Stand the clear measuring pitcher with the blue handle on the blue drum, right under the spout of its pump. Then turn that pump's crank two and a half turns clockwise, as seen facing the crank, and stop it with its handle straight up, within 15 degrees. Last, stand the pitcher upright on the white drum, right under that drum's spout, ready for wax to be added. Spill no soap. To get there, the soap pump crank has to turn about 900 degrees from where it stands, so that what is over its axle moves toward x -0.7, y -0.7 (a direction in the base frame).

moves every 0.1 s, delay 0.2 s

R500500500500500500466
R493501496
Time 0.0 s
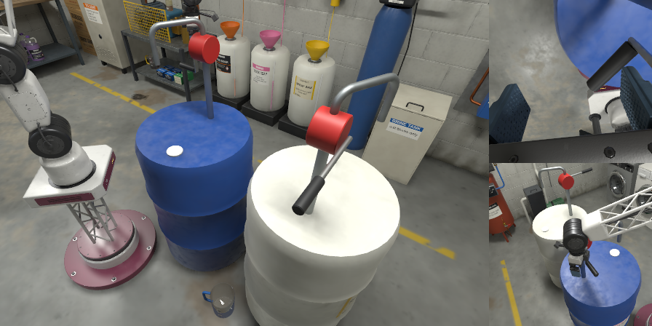C543 R441608569500600500516500401094e308514499

R481504490500501498500
R467506482501502497500
R456509476501502496500
R450511470500502496500
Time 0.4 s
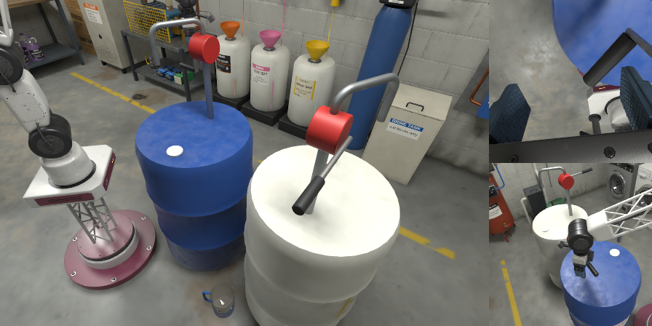C543 R435609566502600500515500401086e304514497

R447513466500502496500
R448513463500503496500
R450513461500503496500
R454515458500503497500
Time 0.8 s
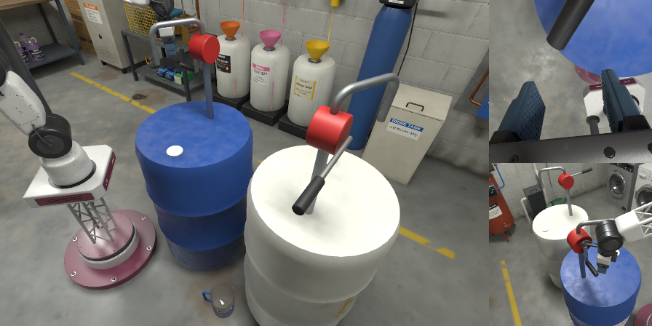C543 R414614553508600501512500401060e282513486

R457516454500503498500
R463518450500504498500
R470519446500504499500
R479519444500504500500
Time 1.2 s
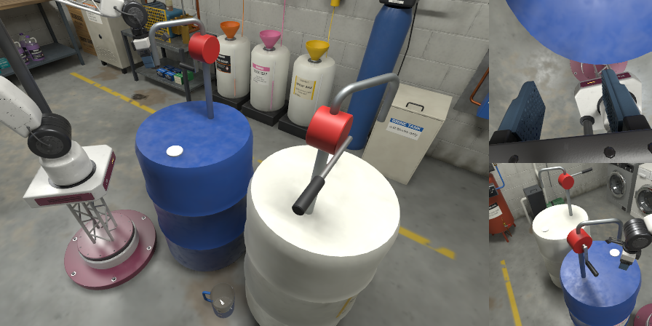C543 R395621534513599501507500400060e258516475

R488518445499503500500
R497518447499503500500
R504517449499503501500
R509517450500503502500
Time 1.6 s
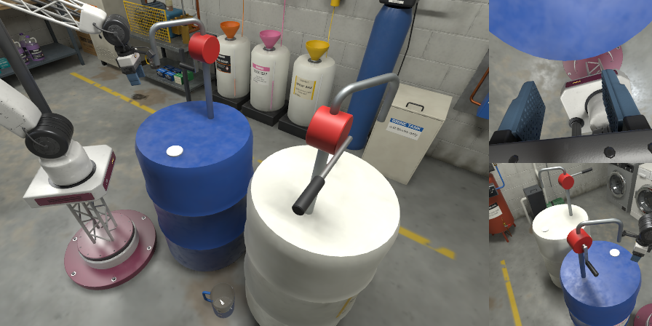C543 R387629511514599501502500400060e241520475

R514517450500503502500
R518517449499503502500
R522518448499502502500
R525520445499502502500
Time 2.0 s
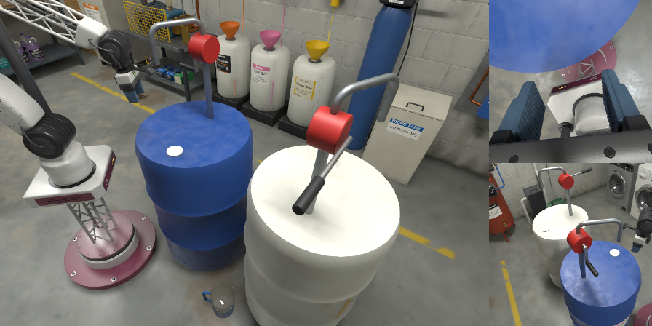C543 R391636490511599501498501400060e243520485

R529521444499503503500
R531522444
R532523445499502502500
R532525446500502502500
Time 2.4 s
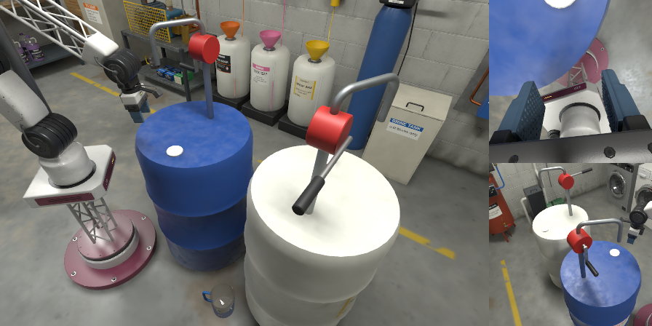C543 R401645467508600500494501400060e261517491

R532527447500502502500
R533529448499502502500
R532533450499502502500
R530537452499502501500
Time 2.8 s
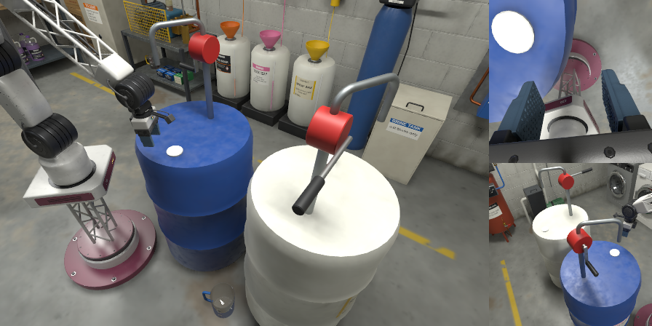C543 R414655445505600500492501400060e287516487

R528540454500502501500
R525544456500502501500
R521549459
R518553462499502500500
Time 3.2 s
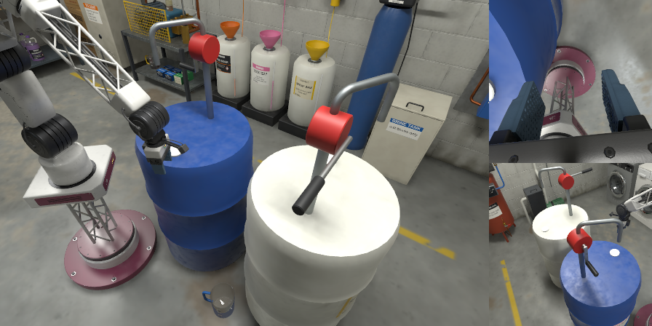C543 R426671425502600500489501401060e312519476

R514557466
R511559470499502500500
R508562474
R506564478500501499500
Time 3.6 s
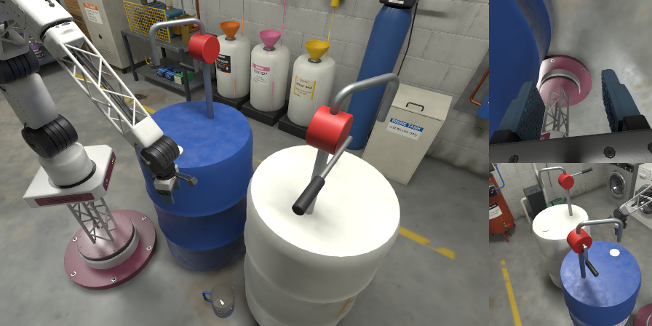C543 R432693410502600500486500401060e334527462

R503566482500501498500e545530467
R502566484499502498500
R500567488
R499566491499501498500
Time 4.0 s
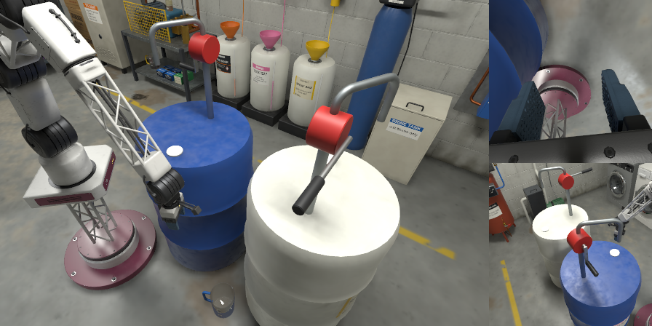C543 R433720402503600500484500401060e353539448

R498567493500501498500
R498567494500501498500
R498568497499501498500
R498567499499501497500
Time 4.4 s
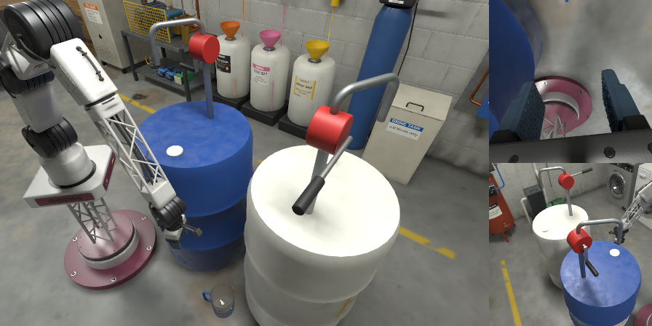C543 R432747398505600500482500402060e369555436

R497567500499501497500
R497567501499502498500
R498568502499501498500
R498568503500501497500
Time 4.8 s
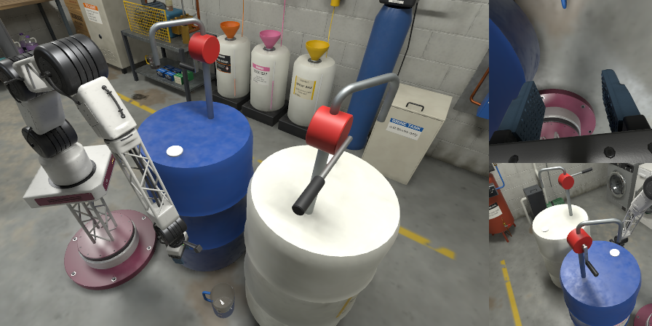C543 R431775397508600498481500402060e383574426

R498567504500501497500
R498566505499501497500
R499566505499501498500
R500566505499501498500
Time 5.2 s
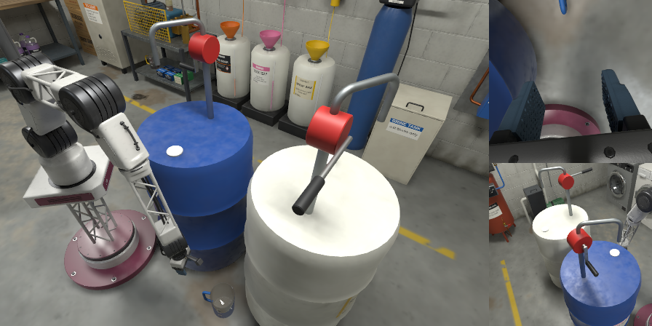C543 R430803399511599498479500402060e389599422

R502566505499501497500
R503567505
R505566504500501498500
R507564503499501497500
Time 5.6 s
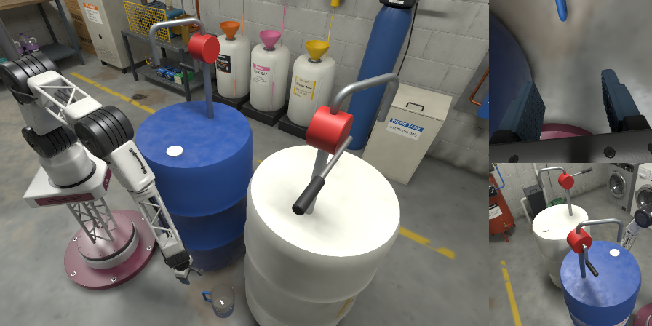C543 R430831400514599497477500403060e387628425

R509556502
R510543500
R509527499
R505513500
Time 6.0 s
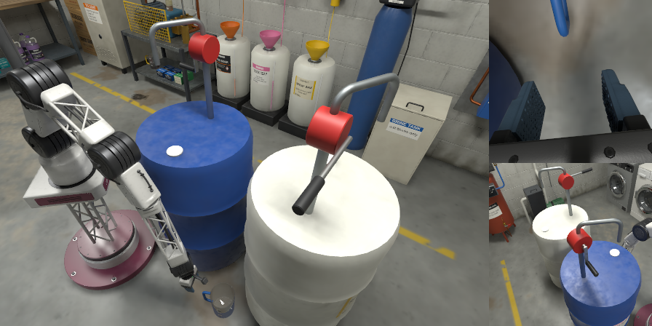C543 R432854401516599496476500403060e385655428

hold
hold
hold
R505508499
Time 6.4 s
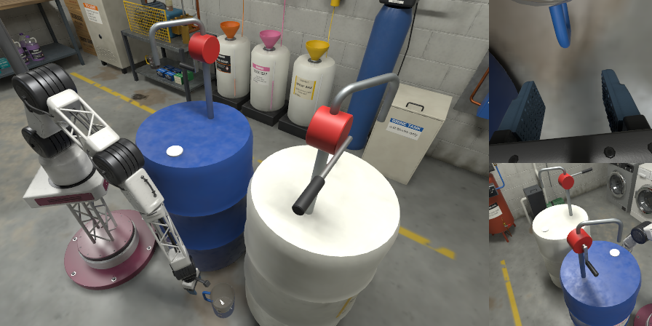C543 R435861401517599496476500403060e386662428

R509518499
R513527499
R516532498
R517533497
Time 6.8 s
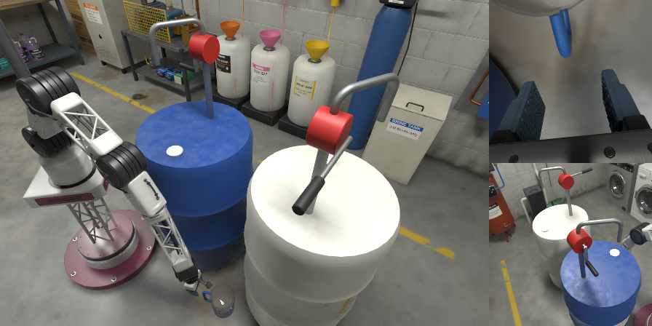C543 R437866401517599496477500403060e388666427

R515532497
R512527497
R508520498500500500460
R504510499500500500460
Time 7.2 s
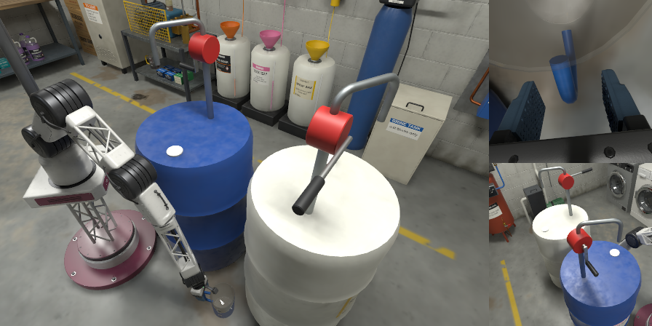C543 R444880400516599496477500403060e394680425

R502502499500500499460
R500500500
R500500500500500500500
R500500500500500500460
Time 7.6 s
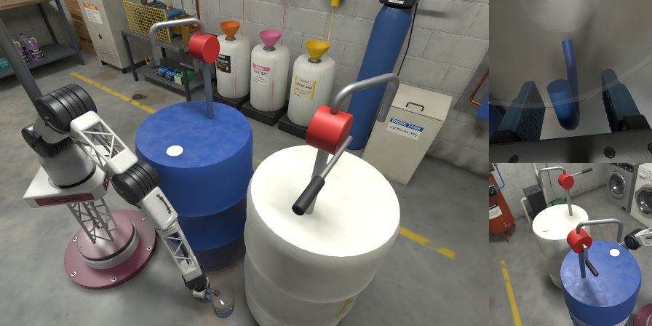C543 R445883399517598496477500403055e396685425

R499500500500500500467
hold
hold
hold
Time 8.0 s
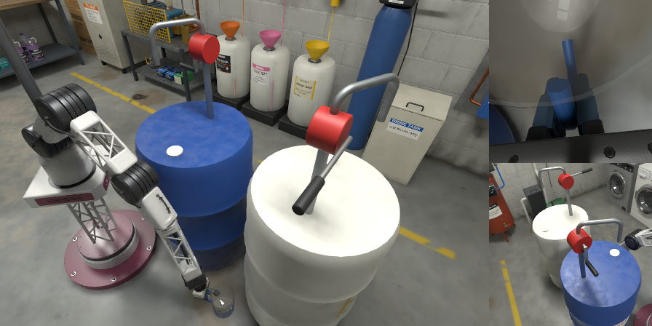C543 R445884399517598496477500403014e395685425

R500498500
R500490500e504489498
R501480500e504480498
R502471500e500471500
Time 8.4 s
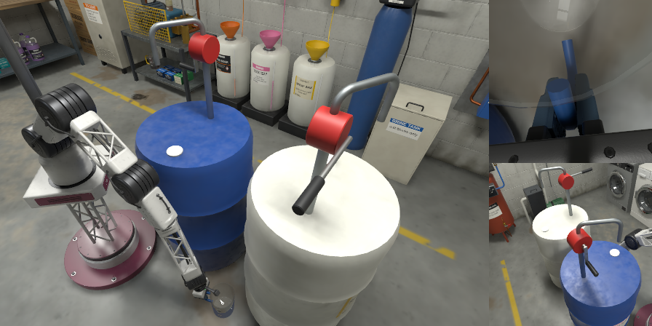C543 R445883399517599496477500403014e395685425

R500467500e498468501
R500468499e498470501
R500475500e498476501
R500486501e499487501
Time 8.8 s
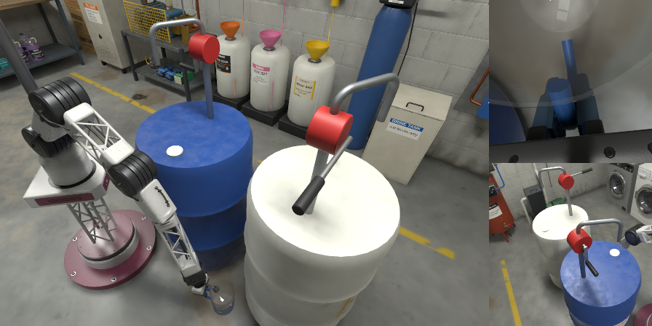C543 R446871399517598496477500403014e397674425

Re499496501
hold
hold
hold
R500487499
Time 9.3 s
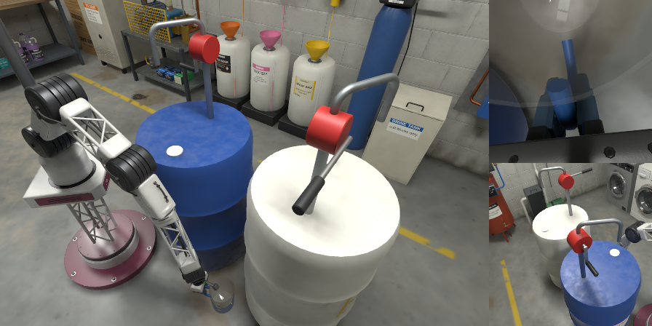C543 R445866400517599496477500403014e397667424

R500473499
R501456500
R500446501
R501438500500501500500
R500435501500502500500
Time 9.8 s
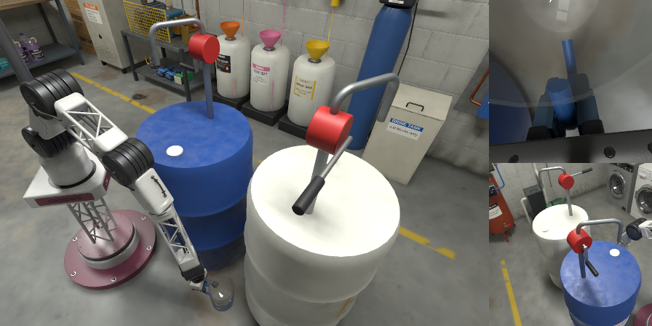C543 R445856400517598496477500403014e396657425

R499433502
R499433502500502500500
R499434502
R499434502501502500500
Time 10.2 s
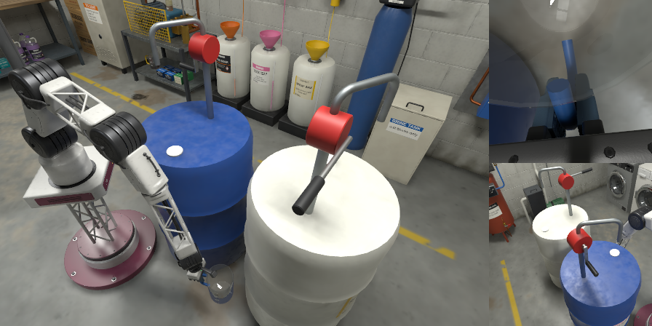C543 R445829400517598495475500403014e395630426

R498434503501503500500
R498434503500503500500
R499434503500502500500
R499434504500503500500e499434503
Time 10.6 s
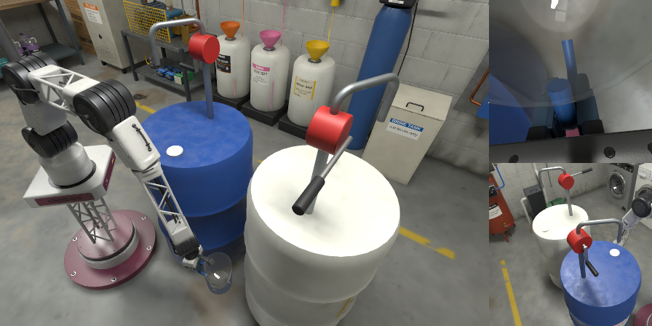C543 R444801401517598495471500404014e393603427

R498434504500503500500e497435505
R497434505500503500500e488439510
R498434504500503500500e476444516
R498434504500503500500
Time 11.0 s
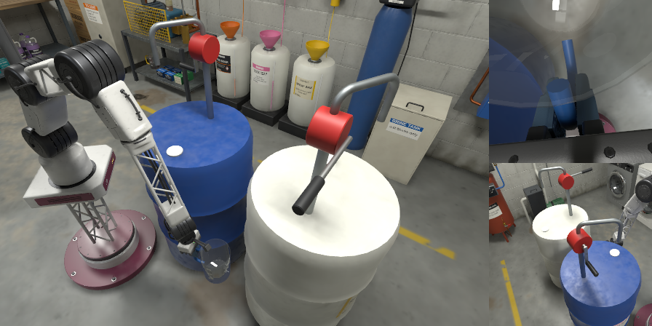C543 R443773402517598494468500405014e392575429

R498434505500504500500
R497433506500504500500
R497434506500503500500
R497434506500503500500
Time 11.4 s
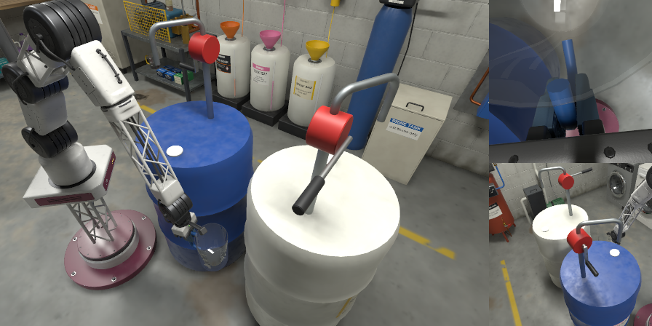C543 R442745404516598493463500407014e379553437

R496434508500503500500
R495434509500503500500
R494434511500503500500
R494435513500503500500
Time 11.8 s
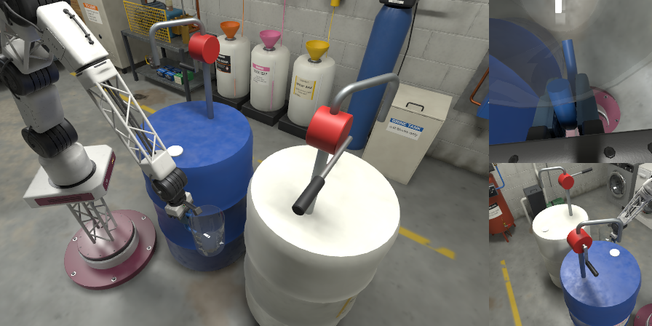C543 R441721407516598493459500409014e359536449

R493435515
R491436518500502499500
R489438522500502499500
R487440525
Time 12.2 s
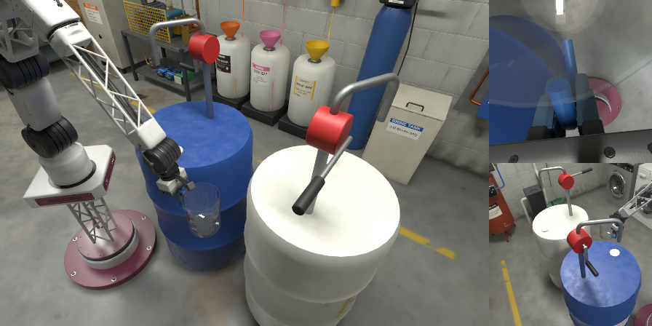C543 R437690412515598492455500411014e338523462

R484443530500501500500
R480447534
R476453539
R473459543
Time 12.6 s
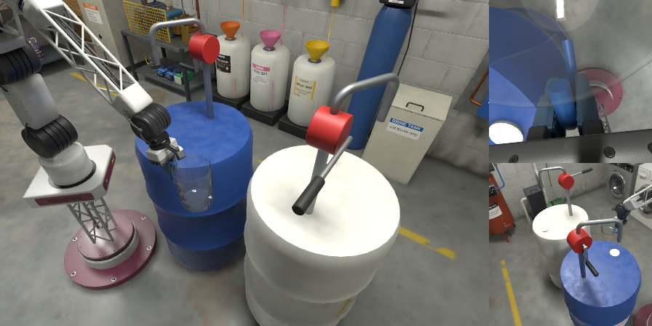C543 R432665423516598491453500412014e315515475

R469467547
R465475550
R464483552
R464489554
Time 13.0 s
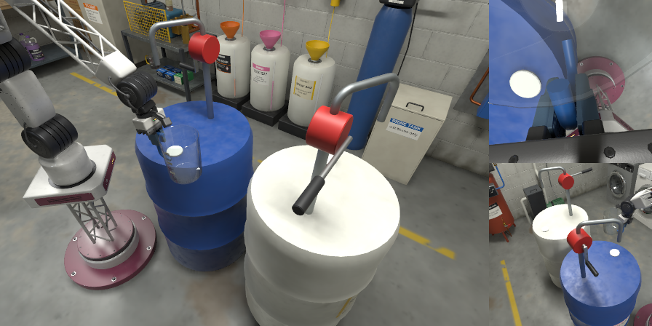C543 R420648441516598491453500412014e289511486

R465495557
R468498558
R472501556
R477503554501500500500
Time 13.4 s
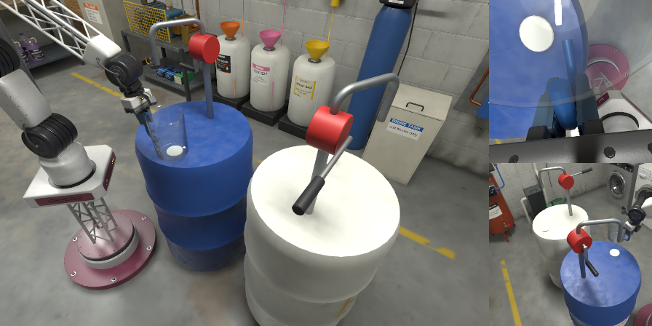C543 R405643463516598491453500412014e266512491

R481505553
R485506553
R488508552e496506482
R491510552e504505483
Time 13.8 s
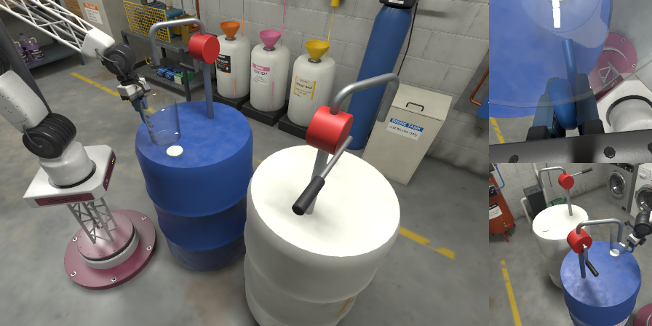C543 R395644486516598491453500412014e253515487

R493511552
R495514552
R496519552
R498522541
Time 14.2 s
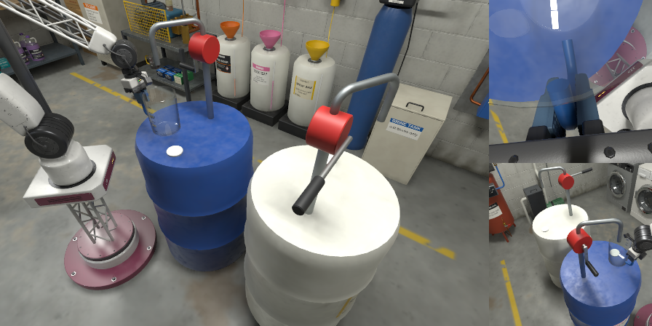C543 R390648507516598491453500412014e254516479

R499522524
R500519510
R501515503
R500509501
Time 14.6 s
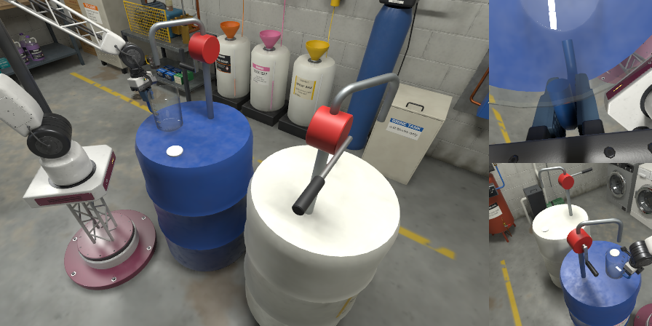C543 R389657524515598492453500412014e265515479

hold
hold
hold
R500500500500500500540
